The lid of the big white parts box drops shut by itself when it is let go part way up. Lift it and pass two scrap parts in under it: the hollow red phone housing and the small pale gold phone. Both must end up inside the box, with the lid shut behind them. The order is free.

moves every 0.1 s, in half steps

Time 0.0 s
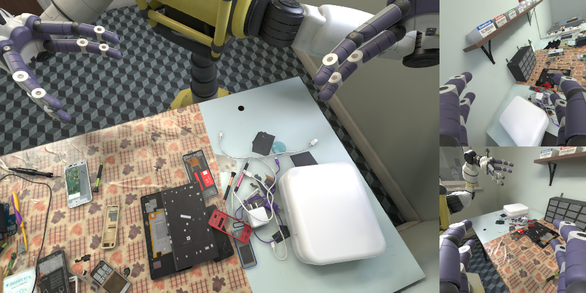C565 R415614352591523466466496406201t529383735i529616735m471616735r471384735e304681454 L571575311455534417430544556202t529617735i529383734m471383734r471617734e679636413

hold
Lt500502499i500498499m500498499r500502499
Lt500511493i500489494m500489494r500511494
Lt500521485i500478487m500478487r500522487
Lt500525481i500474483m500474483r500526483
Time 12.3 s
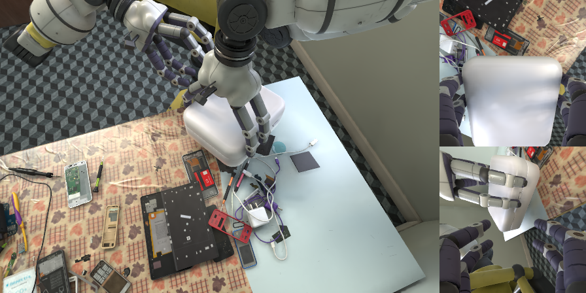C565 R482642391579551466449586510110t529432735i529568735m471568735r471432734e316664430 L502648342496600491426503567202t530626728i529375728m471375728r471628727e622543362

R554528517526510495500 L476550522506508506500
R556540497519506497500 L490560507
R554548477511502498500 L498556501t500473508r500462511
R541544471 L500544500
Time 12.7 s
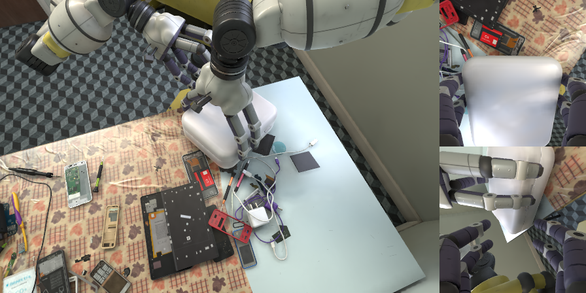C565 R493651389579553470452584523110t529432735i529568735m471568735r471432734e326668423 L500661344495600493428501569202t530626728i529375728m471375728r471628727e618543358

R529534474 L500532500
R515518486 L500514500
hold
L500508500
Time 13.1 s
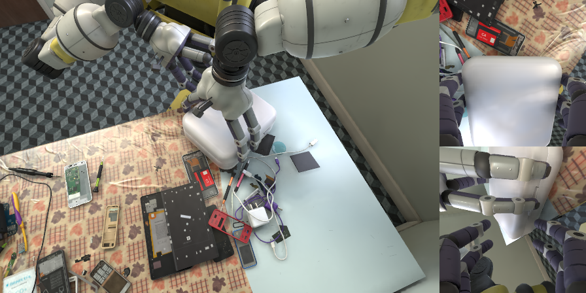C565 R496655387579553470452585523110t529432735i529568735m471568735r471432734e329672422 L500663344493600495428498569202t530625728i529374728m471374728r471627727e619546356

hold
hold
hold
R507502493 L500504500t500473509r500464512
R515506486 L500500500
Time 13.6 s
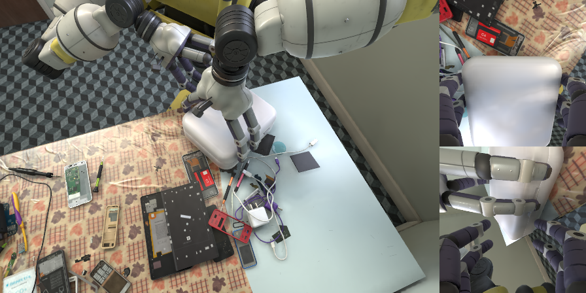C565 R497655386579553469452585522110t529432735i529568735m471568735r471432734e330672421 L500663344493600495428499569202t530625728i529375728m471374728r471627727e619546356

R516508485 L500500500
R514506489 L498500501
R516502487 L497500502
R518500484 L494500506
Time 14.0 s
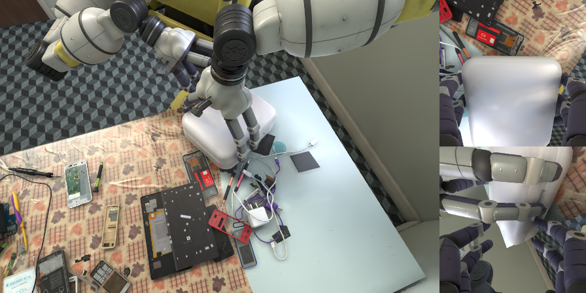C565 R500656383579554470452584523113t529432735i529571734m471568735r471432734e333672419 L500663344494600495428499569202t530625729i529374727m471373727r471627728e618545356

R519500481 L493500507
R519502481i500494501 L494500509i500536511m500535511r500466510
R515504486i500490501 L495496508503498505500
R510508489494498494500i500486501 L498490504507498510500i500538512r500469509
